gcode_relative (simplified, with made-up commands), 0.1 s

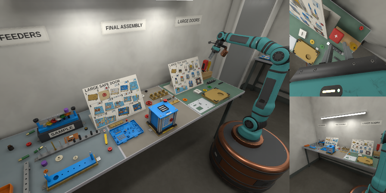R 661 -205 255, 22 23 -95, 56 -83 -7, 31. Base. Camera 137 1368 771, 56 -60 -56, -73 -69 1

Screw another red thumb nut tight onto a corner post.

G91 G1 X17.3 Y-13.3 Z-7.8 A0.4 B-1.6 C1.3 S31.4
